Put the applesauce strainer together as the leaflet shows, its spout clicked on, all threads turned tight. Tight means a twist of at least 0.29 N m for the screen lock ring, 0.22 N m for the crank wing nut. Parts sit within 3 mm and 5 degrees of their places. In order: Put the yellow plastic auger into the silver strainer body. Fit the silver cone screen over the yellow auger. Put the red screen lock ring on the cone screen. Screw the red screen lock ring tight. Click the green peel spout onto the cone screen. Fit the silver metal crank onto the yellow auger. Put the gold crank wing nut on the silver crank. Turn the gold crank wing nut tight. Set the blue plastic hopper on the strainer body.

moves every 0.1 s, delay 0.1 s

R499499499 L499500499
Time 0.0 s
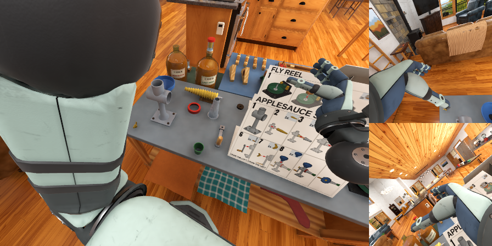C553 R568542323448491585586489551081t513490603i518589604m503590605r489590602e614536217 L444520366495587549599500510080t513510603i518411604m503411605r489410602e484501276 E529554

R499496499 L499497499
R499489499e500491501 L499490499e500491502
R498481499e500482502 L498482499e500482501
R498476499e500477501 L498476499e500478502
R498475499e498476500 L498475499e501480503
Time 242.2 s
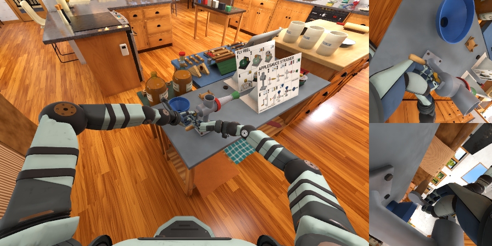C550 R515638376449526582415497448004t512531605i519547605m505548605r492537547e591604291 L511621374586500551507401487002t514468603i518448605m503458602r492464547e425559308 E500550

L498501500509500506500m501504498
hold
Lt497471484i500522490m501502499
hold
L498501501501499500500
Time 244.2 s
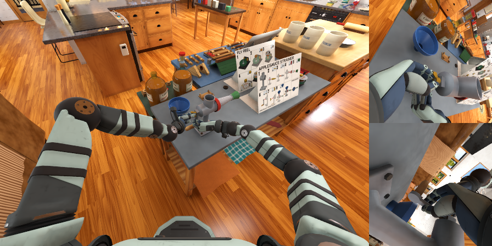C550 R515638376449526582415497448004t512531605i519547605m505548605r492537547e591604291 L511621373586501551540435435002t514468603i519448605m505460603r492464547e434557310 E500550

L497498503511499506500
Li498524488
hold
Lt494471483i499521490m501497501
L498497502503500501500
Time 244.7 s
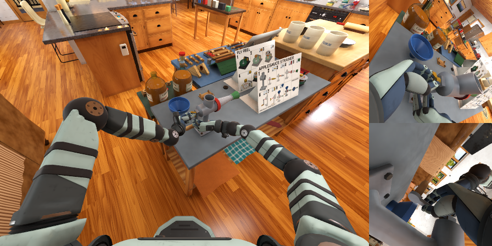C550 R514638376449526582415497448004t512531605i519547605m505548605r492537547e591604291 L511622373586502551545448427003t516469603i519448605m505459603r492464547e438558310 E500550

L498497502509500504500
L499498501514500507500t493471483i499523488
L499498501516499509500
L499498501516499509500t491470483i499523490m500501501
L499498501511500505500
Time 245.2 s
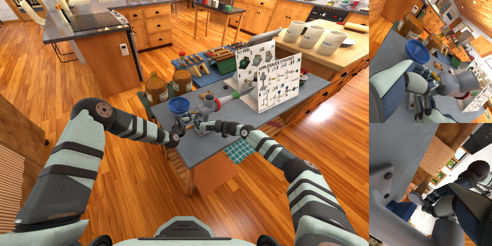C550 R515638376449525582415497448004t512531605i519547605m505548605r492537547e591604291 L511622373586501551548464420003t517468603i516447605m505458603r492464547e443558311 E500550

L498497501505500502500
hold
Lt492470484i496519492m499511491
L499497501t496476489i497514495m499508494
L499497501499500498500t497492497i499505498m500500501
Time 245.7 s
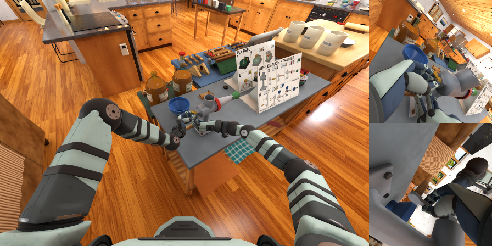C550 R514638376449525582415497448004t512531605i519547605m505548605r492537547e591603291 L511622373586502551550472418001t516469604i521449605m505462602r492464547e447558311 E500550

L499497501495500496500t500500499i501500500m501493505
L499497501493499495500t500501500i501500500
L500497500492499494500i501499500m501495502
L500497499491500493500t499500500i500498500m500497501
L500498499490500493500t500501499i500496499m500496500
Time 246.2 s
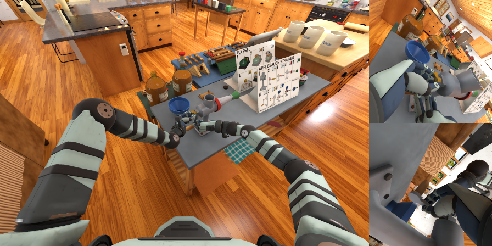C550 R515638375449526582415497448004t512531605i519547605m505548605r492537547e591604291 L511622373586501552548461421007t516472604i521448605m505458604r492464547e442559311 E500550

L500498499490500494500t499506499i500493499m500489500r500501502
L500499499490500494500t498511500i500489500m500481500r500502505
L500499499490500494500t498512501i499489501m500477500r500502505
L499500497491500494500t498511501i499490500m500484500r500501505
L493500494493500496500i499495500m500494501r500500504
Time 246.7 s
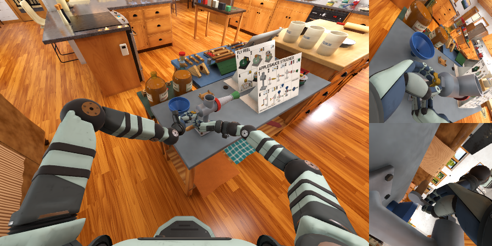C550 R515639375449526582415497448004t512531605i519547605m505548605r492537547e591604290 L511622373586501552543442431031t514481604i521436605m505439604r492466551e435558310 E500550

L486500490496500498500i500499500m500500501
L483498488i500501500
L483498489i500502500
L489498493
hold
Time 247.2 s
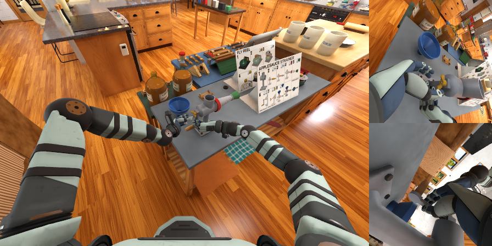C550 R515638375449526582415497448004t512531605i519547605m505548605r492537547e591604291 L504622369586501552540436435043t513488604i520432605m505433605r492466555e428556308 E500550

L499500499
hold
hold
R498498498
R497499497
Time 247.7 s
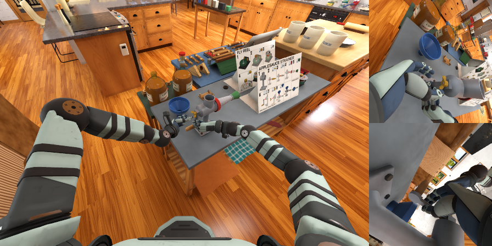C550 R515638375449526582415497448004t512531605i519547605m505548605r492537547e591604291 L503622369586501552540436435043t513488604i520433605m505433605r492466555e427556308 E500550

R497499497
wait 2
Rt500509497i499494498m500497499
Rt500501500i500499500m500499500
Rt500499500i500501500m500501500
hold
Ri500501500m500502500
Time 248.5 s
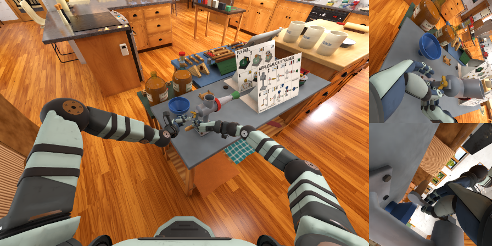C550 R514638375449526582415497448007t512528605i519547605m505548605r492537547e591604290 L503622369586501552540436435043t513488604i520433605m505433605r492466555e427556308 E500550

Rt500500499i500502500m500502500
Rt500496499i500505500m500505500
Rt500492499i500509500m500508500r500499504
Rt500491499i500508500m500508500r500497505
Rt500495500i501506500r500498505
Rt500499500r500499504
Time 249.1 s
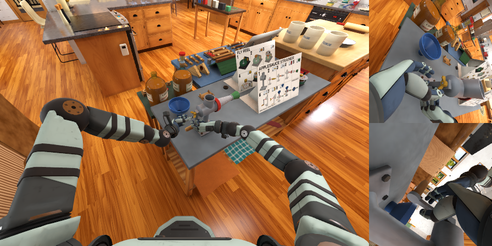C550 R514638375449526582415497448025t512520604i519557605m505558605r492534551e591604291 L504622369586501552540436435043t513488604i520433605m505433605r492466555e428556308 E500550

Rr500500504
hold
hold
R500499498 L497500501502503504500t500498500i500501500m500501500
L494500504505506509500t500493500i500503500m500503500r500500499
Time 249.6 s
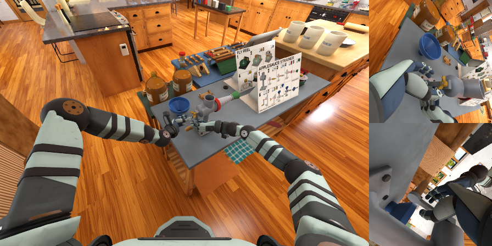C550 R514638375449526582415497448026t512520604i520559605m505559605r492534555e591604291 L503622369586501551540436434043t513488604i520433605m505433605r492466555e428556308 E500550

R501499497 L491501509511510516500t500498500i500501500m500501500r500500501
R502498496 L488502513515513522500t500501500r500500501
R503498495 L486502515517515526500
R503497493 L485502516519515528500
R503497492 L485503515520515529500
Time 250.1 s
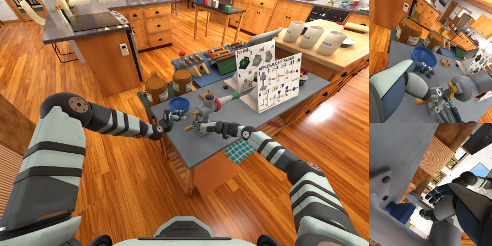C550 R515638374449526582415497448026t512520604i520559605m505559605r492534555e593604289 L499624374591521537542466416039t513486604i520434605m505435605r492466556e431552308 E500550

R504497492 L486502515520515530500
R504496492 L486502515520514530500
R505496491 L486503515521514530500
R504497491 L486503514521513530500
R504497491 L487503514520512531500
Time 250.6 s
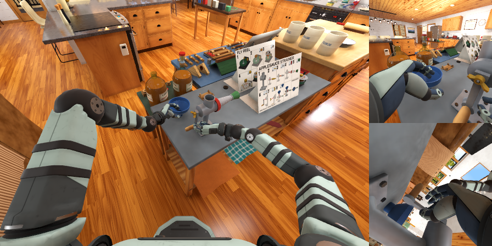C550 R518637369449526582415497448026t512520604i520559605m505559605r492534555e597603286 L490627384574561529517524405040t513487604i520434605m505434605r492466556e439550309 E500550

R503497492 L487503514520511531500
R503497494e502502496 L488504513520511530500
R502498495 L488504512519510529500
R502499495 L489504511517509528500
R501498496 L492502508513507521500
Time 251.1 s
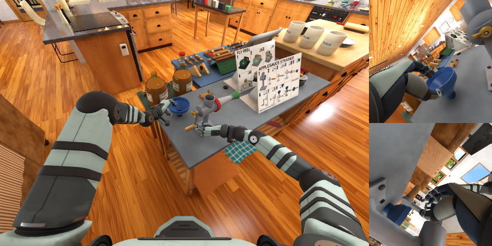C550 R519636366449526582415497448026t512520604i520559605m505559605r492534555e599604283 L483630391544580542479554418040t513487604i520434605m505434605r492466556e449552310 E500550

L494501504508504513500
L496501501504502507500
L498500500
hold
hold
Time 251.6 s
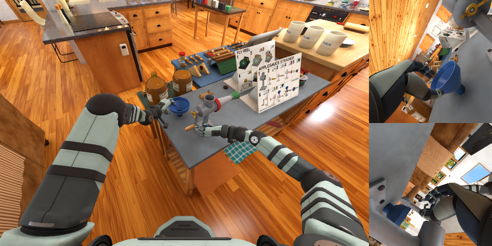C550 R520636366449526582415497448026t512520604i520559605m505559605r492534555e600604282 L480631394528582550460557429040t513487604i520434605m505434605r492466556e453554310 E500550

L500502500501499500500t500498500i500502500m500502500
L501506503501499501500t500495500i500505500m500505500
L503511506m500505500
L504515508t500499500i500501500m500501500
L503516506t500491499i500504500m500504499r500500499
L501513502t500499500i500501500m500501500
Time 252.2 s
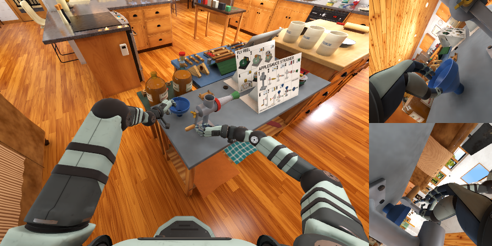C550 R520636366449526582415497448026t512520604i520559605m505559605r492534555e600604283 L482635397527582551460558429031t513483604i520439605m505439605r492466556e453560311 E500550

L500509500501500500500t500497500i500502500m500502500
L499507499t500502500m500500501
Lr500500501
L499501498
hold
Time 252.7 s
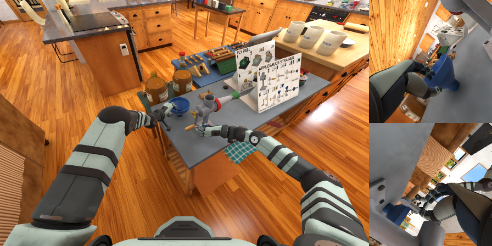C550 R520635366449526582415497448026t512520604i520559605m505559605r492534555e600604282 L482641398527582551460558429027t513480604i520441605m505441606r492466555e453565311 E500550

Lm500500499
Lt500499500i500501500m500503499
Lt500496500i500505500m500506499
Lm500505500
Lt500496500i500505500m500504500
Lt500497500i500505500m500504500
Lt500497500i500505500m500504500
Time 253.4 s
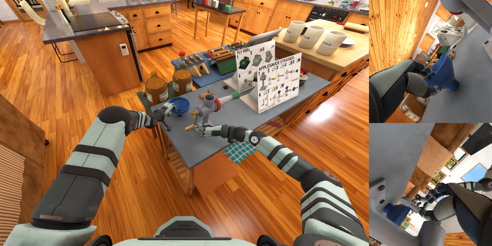C550 R520636366449526582415497448026t512520604i520559605m505559605r492534555e600604282 L482641398527581551460558429018t513477604i520446605m505446605r492466556e453565311 E500550

Lt500497500i500505500m500504500
Lt500496500i500505500m500504500
Lt500496500i500505500m500505500
Lt500496500i500506500m500505500
Lt500496500i500505500m500505500
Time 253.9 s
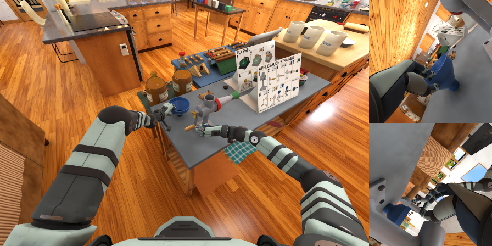C550 R520635366449526582415497448026t512520604i520559605m505559605r492534555e600604282 L482641398527581551460558429006t513472604i520453606m505453605r492466556e453565311 E500550

Lt500496500m500504500
Lt500498499i499503499m500501499
Lt501491497i498506498m500503498r500500498
Lt501485494i498508497m499506496
Lt502483493i498508496m499507496r500500497
